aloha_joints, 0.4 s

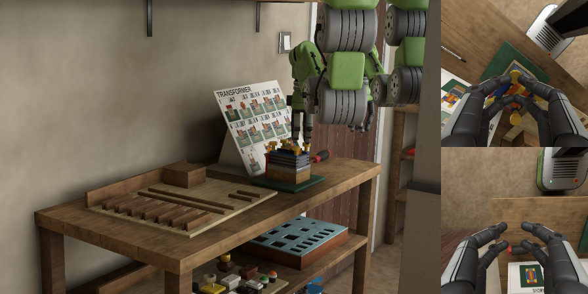R joints 51 -24 90 47 60 -148 -81, 332 -504 135, 0 0 -100, 0 100 0, 22, tips 18 -19 147, 18 19 147, -18 19 147, -18 -19 146. L joints -51 4 71 35 57 -144 54, 383 -179 139, 0 0 -100, -59 81 0, 9, tips 19 12 145, 18 -13 146, -18 -7 143, -18 5 143. Torso joints 757. Base. Camera -513 1476 536, 57 -79 -22, -81 -59 2
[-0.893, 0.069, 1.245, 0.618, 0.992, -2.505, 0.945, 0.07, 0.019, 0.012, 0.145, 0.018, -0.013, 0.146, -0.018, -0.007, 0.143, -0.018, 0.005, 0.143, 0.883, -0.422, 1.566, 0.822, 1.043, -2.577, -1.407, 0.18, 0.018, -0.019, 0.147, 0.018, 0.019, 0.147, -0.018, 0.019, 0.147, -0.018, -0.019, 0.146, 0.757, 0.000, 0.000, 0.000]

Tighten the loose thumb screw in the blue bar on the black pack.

[-0.908, 0.169, 1.064, 0.735, 1.052, -2.586, 0.145, 0.00, 0.019, 0.004, 0.142, 0.018, 0.002, 0.140, -0.018, 0.000, 0.140, -0.018, -0.002, 0.140, 0.882, -0.424, 1.569, 0.822, 1.044, -2.578, -1.405, 0.18, 0.018, -0.020, 0.146, 0.018, 0.020, 0.147, -0.018, 0.019, 0.147, -0.018, -0.019, 0.147, 0.757, 0.000, 0.000, 0.000]
